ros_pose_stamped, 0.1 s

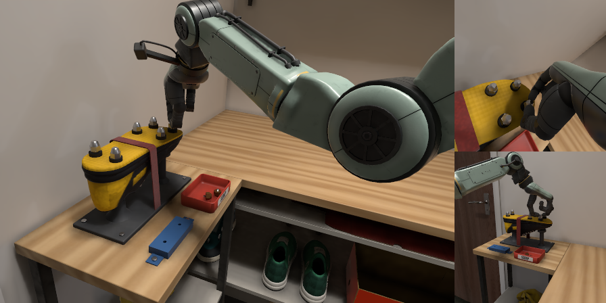R 808 -79 163, 4 2 -100, 86 -51 2, 5, tips 22 38 129, 25 69 131, 8 54 76, -13 51 67. Camera 278 316 386, 61 -68 -39, -72 -69 9
pose: {position: {x: 0.8077, y: -0.0787, z: 0.1628}, orientation: {x: -0.870, y: -0.493, z: -0.023, w: 0.001}}
gripper: {position: 0.0045}
thumb: {thumb_x: 0.0224, thumb_y: 0.0380, thumb_z: 0.1286}
index: {index_x: 0.0248, index_y: 0.0695, index_z: 0.1309}
middle: {middle_x: 0.0079, middle_y: 0.0539, middle_z: 0.0762}
ring: {ring_x: -0.0133, ring_y: 0.0507, ring_z: 0.0675}

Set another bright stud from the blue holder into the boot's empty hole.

pose: {position: {x: 0.8078, y: -0.0788, z: 0.1827}, orientation: {x: -0.872, y: -0.489, z: -0.023, w: 0.001}}
gripper: {position: 0.0073}
thumb: {thumb_x: 0.0224, thumb_y: 0.0365, thumb_z: 0.1286}
index: {index_x: 0.0248, index_y: 0.0709, index_z: 0.1310}
middle: {middle_x: 0.0079, middle_y: 0.0539, middle_z: 0.0761}
ring: {ring_x: -0.0133, ring_y: 0.0507, ring_z: 0.0674}
